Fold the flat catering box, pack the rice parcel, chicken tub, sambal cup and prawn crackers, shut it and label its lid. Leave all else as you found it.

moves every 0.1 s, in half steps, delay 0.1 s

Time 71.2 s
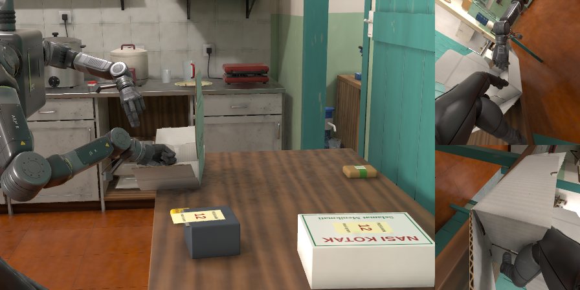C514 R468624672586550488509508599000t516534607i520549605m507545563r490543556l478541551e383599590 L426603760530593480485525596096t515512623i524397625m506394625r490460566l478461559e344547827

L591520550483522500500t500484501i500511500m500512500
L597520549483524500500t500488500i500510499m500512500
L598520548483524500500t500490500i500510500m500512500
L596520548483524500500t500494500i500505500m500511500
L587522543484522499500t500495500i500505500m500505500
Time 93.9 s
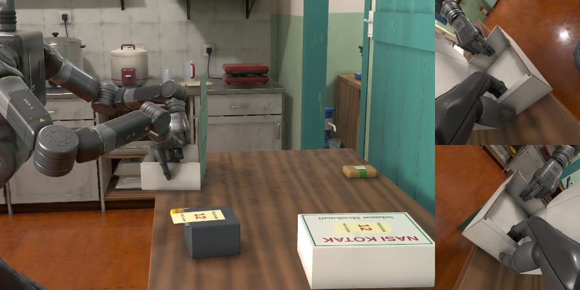C514 R463622668518598501506498600007t516537624i523561624m507557625r490543555l478541551e403582588 L466622725517598497506502600006t515464624i523442624m506443625r490457555l478458551e397585788

R537500427t500509497i501500500 L536496426t501490497
R537500430 L536496429
R536500432t500510497i500499500m500494498 L537498430
R537500433 L537498430
R537500433e506482491 L537498430
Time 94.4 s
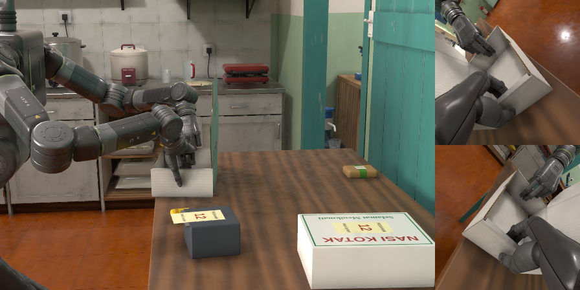C514 R472622651518598501506498600007t516537624i523561624m506557625r490543555l478541551e402579583 L475622708517599498506501600006t515464624i523442624m506443625r490457555l478458551e407583773

R537500433 L537498430
R534500436 L534498436
R522500460 L521498459
L508496483
L500496500
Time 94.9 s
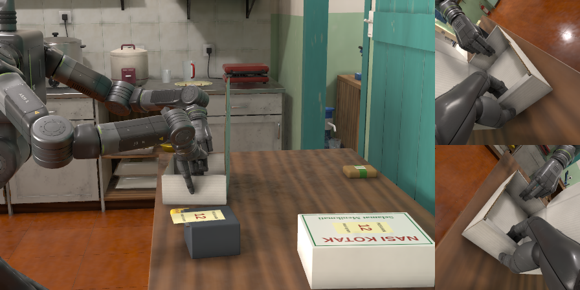C514 R481622636518598501506498600007t516536624i523560624m507557625r490543556l478541551e403576582 L484622693517599498507501600006t515464624i523442624m506443625r490457555l478458551e415579757

Lt501492497m500505498
Lt501491497
Lt501492497
Lt500494498i500499500m500504498
L496498504r500500501
hold
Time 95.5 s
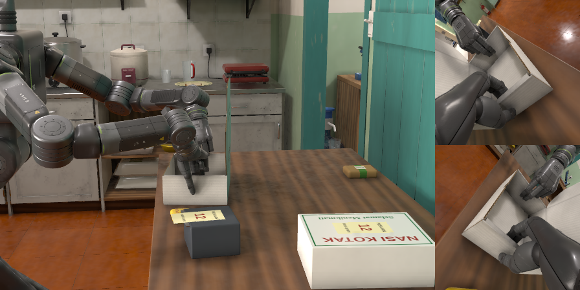C514 R481622635518598500506498600007t516536624i523560624m507557625r490543556l478541551e403575582 L484622693517598498506501600007t515464624i523442624m506443625r490457555l478458551e415579757

Lt501493498
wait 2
R497502503t500506498m499497499 L497500503t500496499m500503499
R497504503t500501500m500499500 L497502503t500499500m500501500
Rt500499500i500501500m500501500 Lt500501500i500499500m500499500
R499504501t500499500i500502500m500502500 Lt500502500i500498500m500498500
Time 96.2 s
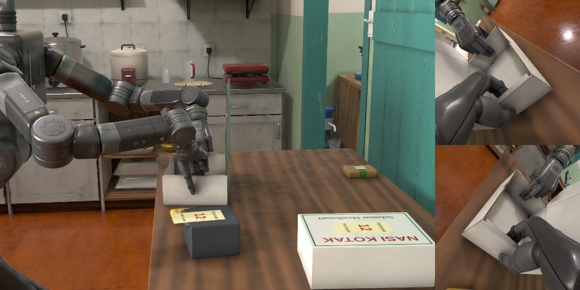C514 R481622636518598501506498600008t516535625i523560624m506557625r490543556l478541551e403576582 L484622693518598497506501600008t515464624i523441624m506442626r490457556l478458551e415579758

Rt500498500i500503500m500503500 Lt500503500i500497500m500498500
Rt500498500i500504500m500503500 Lt500503500i500497500m500497500
R497504500t500490500i500509501m500510500r500500503l500500501 Lt500509500i500491501m500491500r500501502l500501501
Rt499487500i501513501m500513500r500498505l501498505 Lt500512500i501487501m500487500r500502507l501502505
Rm500511500r500497510l501499504 Lt500511500r500502506l500501504
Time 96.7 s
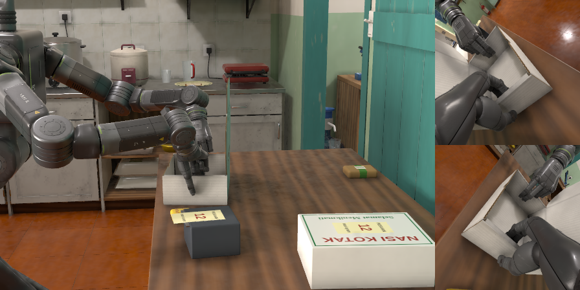C514 R481622636518598501506498600027t516526625i523570625m506567625r490543557l478541552e403576582 L484622693517598497506501600026t515473624i523431625m506433626r490458558l478459553e415579758

Ri501505500m500506500r500498508l501498506 Li501495500r501503508l501502504
Ri500499500r500499507 Lr500502508l501502503
Rr500500508l501499504 Li500501500r500501508l501501503
Rr500500509l501500502 Lr500499507
Rr500501509 Lr500498507l500500501
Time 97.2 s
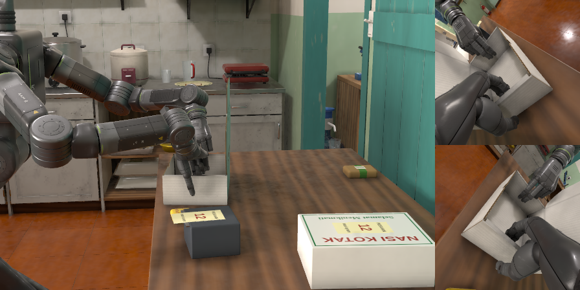C514 R481622636519598501507498600038t515520625i524574625m507573625r490539564l479539558e403575582 L484621693518598497506502600038t515479624i524426625m506427626r490462565l479461558e415579758

R500506503t500498500i500502500m500503500r500502509l500500501 L500504500t500503500i500497500m500497499l500500501
R499486504t500494500i500506500m500506500 L500482500t500508500i500492500m500491499r499498505e507486504
R499456504 L500452500t500514500i500487500m500486500
R500420503r500502504 L501414501t500517500i500484500m500483500
R496390501r500500499 L494392503t500518500i500482500m500483500r500501497
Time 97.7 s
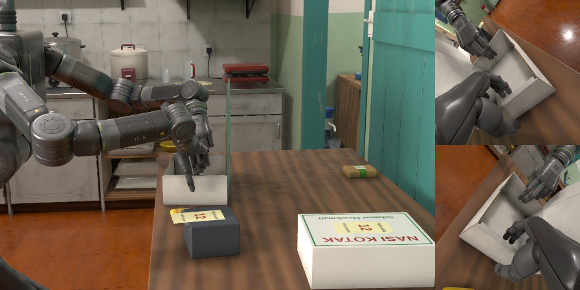C514 R481614636517598501506498600049t515515625i524579625m507579625r490541573l479539560e404573581 L484614693517598498506501600064t515492624i524414625m506413625r490459571l479461559e417576760

R482382499r500499494 L481388520500498500500t500515500i500488500m500486500
R467388496500502500500 L467402537500496500500t500509500i500492500m500492500r501501496
R452396492500504500500r500500498 L451422562500492500500r500500498
R439402491499506501500r500500498 L439440574500492500500r500500498
R431406488499508501500r500500498e465458455 L432452584500490503500
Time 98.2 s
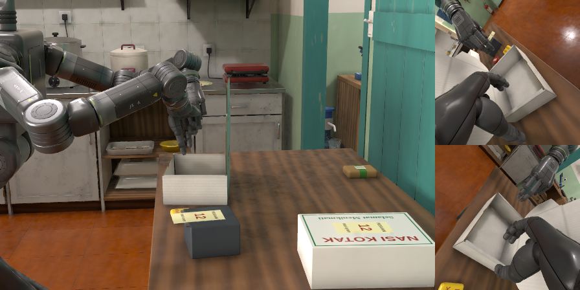C514 R475590634518598500508498600050t515514625i524579625m507579625r490540568l479539560e403565576 L478593701518598498503501600092t515507624i524400625m507400625r490460567l479461559e417571768

R428408488499508501500 L432452584500490503500
R426410487500508500500 L433454583501488501500r500499499
R426410487499506501500 L432454582500490500500
R429408487499508501500 L432454584500490500500e449486581
R429408490499508501500 L432454584500490503500
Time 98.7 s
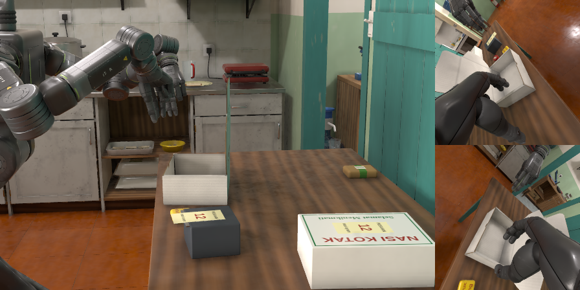C514 R457568631518598498515500599050t515514625i524579625m507579625r490540566l479539560e394555566 L461581721518598500494501600092t515507624i524400625m507400625r490460566l479461559e406571789

R428410488500508500500 L433454583500488503500
R433414488500506500500 L433454583500490503500
R455444492 L432452584500490500500
R480476497 L433452583500490500500
R497498500500500503500 L433454583501488501500
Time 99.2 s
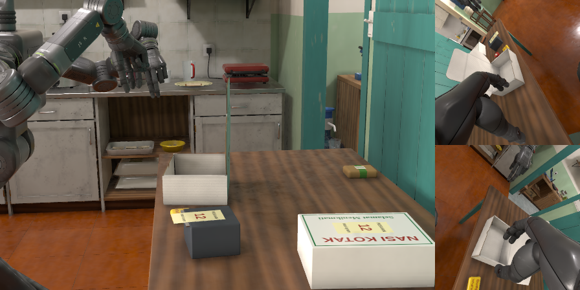C514 R442550628518598497520500598050t515514625i524579625m507579625r490540566l479539560e389547561 L443569744518598502484501599092t515507624i524400625m507400625r490460566l479461559e388565810

L435454584501490501500
L433452583500490503500
R499498501 L435452582500490503500
L435452582501488501500
L436456580500490500500
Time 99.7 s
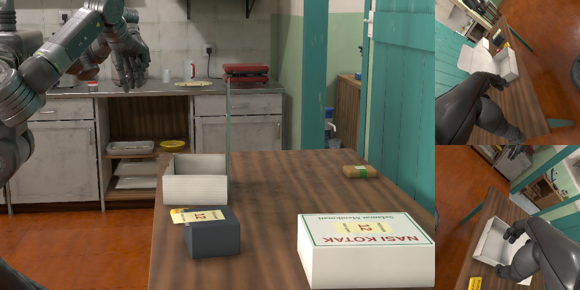C514 R443550628517599497520500598050t515514625i524579625m507579625r490540566l479539560e389547562 L428559762517598504476500597092t515507624i524400625m507400625r490460566l479461559e371557821

L449464564500492500500
L464474546500494500500e420440514
L476480530501496501500e456472505
L479482527501496501500e490520499
L478484529
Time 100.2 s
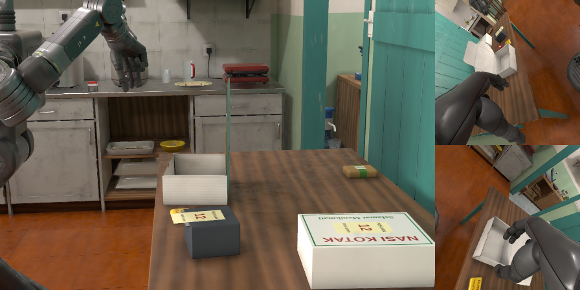C514 R442550628517599497520500598050t515514625i524579625m507579625r490540566l479539560e389547562 L418551775517598505470500595092t515507624i524400625m507400625r490460566l479461559e348543827

L482488524499496501500
hold
L497498503
hold
hold
hold
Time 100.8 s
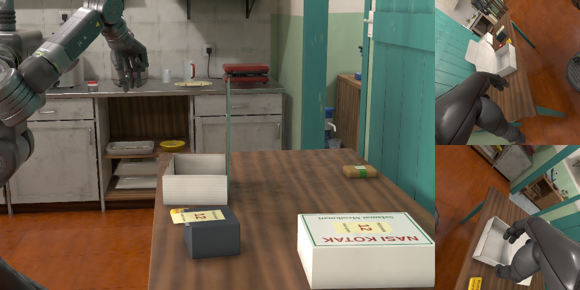C514 R442550628517599497520500598050t515514625i524579625m507579625r490540566l479539560e389547562 L415549779516599505468500595092t515507624i524400625m507400625r490460566l479461559e350550826

hold
R499498499 L503498500
R499496499
L501500499
L501500499
hold
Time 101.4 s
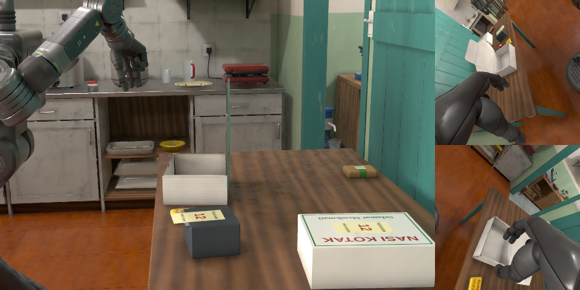C514 R442549628517599497520500598050t515514625i524579625m507579625r490540566l479539560e389546562 L415549779516599505468500595092t515507624i524400625m507400625r490460566l479461559e350550827

hold
B501500499
B505499492
B512496478
B521493463
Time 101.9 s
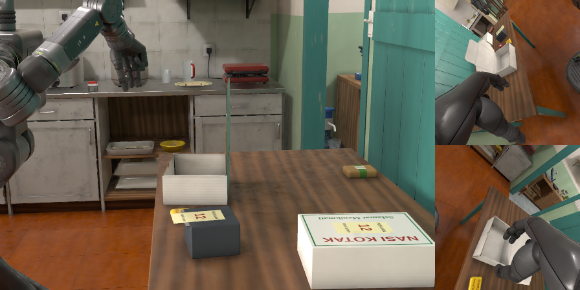C514 R442549628517598496521500598050t515514625i524579625m507579625r490540566l479539560e389546561 L416549779517598505469500595092t515507624i524400625m507400625r490460566l479461559e351549827

L510500496501500501500 B528491450
B535489439
B539487430
B542485425
L499498496 B542485425
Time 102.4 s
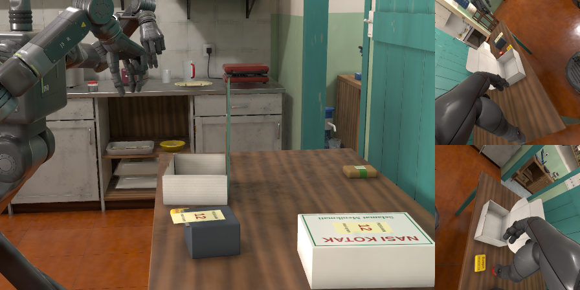C514 R444549606516599493539500592050t515514625i524579625m507579625r490540566l479539560e379547550 L447550759517599502487500599092t515507624i524400625m507400625r490460566l479461559e392548818

B542485425
B539487429
B535488436
B529490447
B522493460
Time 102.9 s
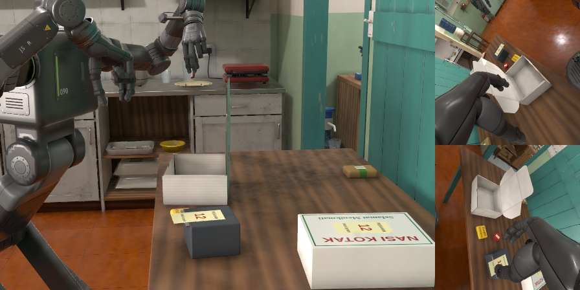C514 R440550572513599489563500578050t515514625i524579625m507579625r490540566l479539560e360546537 L485550718517599498515500599092t515507624i524400625m507400625r490460566l479461559e452549789

B515496474
B507498487
hold
hold
hold
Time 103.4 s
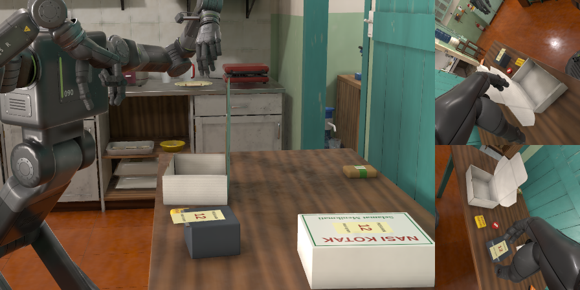C514 R437550565513599489568500573050t515514625i524579625m507579625r490540566l479539560e356546536 L492549707517599497522500598092t515507624i524400625m507400625r490460566l479461559e461549783

R501500499
hold
hold
hold
hold
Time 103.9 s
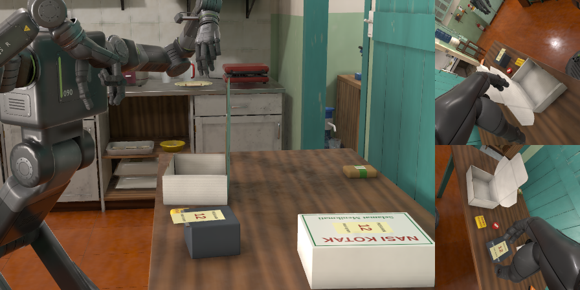C514 R436550565513599488568500573050t515514625i524579625m507579625r490540566l479539560e356546536 L492549708517599496522500598092t515507624i524400625m507400625r490460566l479461559e460549783

hold
R500506500e503510500 L500504500
R501516499e507524498 L501516499e506524494
R501530499e511542497 L501530499e511544491
R501542499e513554496 L503542497e514558488
R501552499501500501500e513564496 L501552499e514568488
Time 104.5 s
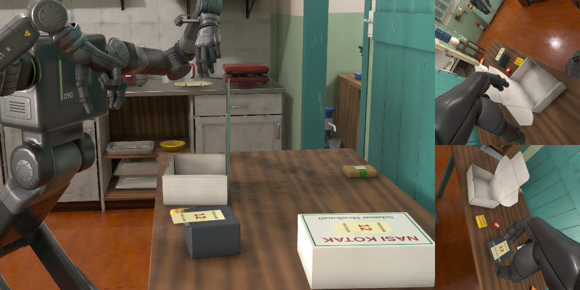C514 R436554565513599488568500573050t515514625i524579625m507579625r490540566l479539560e357554536 L492554708517598496522500598092t515507624i524400625m507400625r490460566l479461559e462557781

R501560499e508566497 L501560499501500501500e514578486
R501562499e503562497 L501562499e512580484
R501554499e504554496 L501552499e513568487
R501546499e506550494 L500544500e511558491
R500544500e508550494 L500542500e511556491
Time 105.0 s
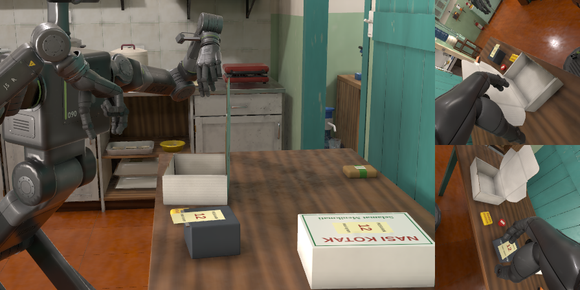C514 R437568565512599489568500573050t515514625i524579625m507579625r490540566l479539560e359568535 L492568708516599497522500598092t515507624i524400625m507400625r490460566l479461559e465575778

R500542500e508548494 L500542500e511556491
R500544500e507548493 L501544499e511556491
R501544499e510550493 L500544500e514556491
R500548500e510554493 L500548500e515562490
R500548500e510554493 L500548500e515562490
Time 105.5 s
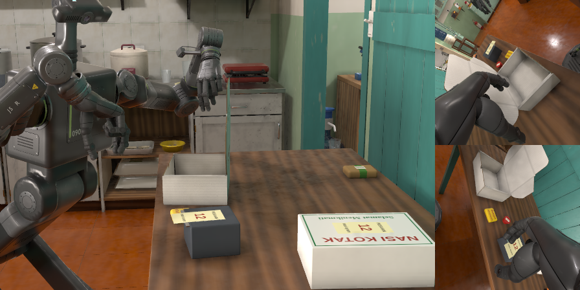C514 R437579565512599489568500573050t515514625i524579625m507579625r490540566l479539560e360581533 L492579708516599497522499598092t515507624i524400625m507400625r490460566l479461559e469589776

R499546499e510554493 L499546499e515560490
R499542499e511550491 L499540499e515556490
R497540500e511550491 L497542500e515556490
R499538501e511548491 L499540501e517554491
R497532503e515548490 L497534503e518548493
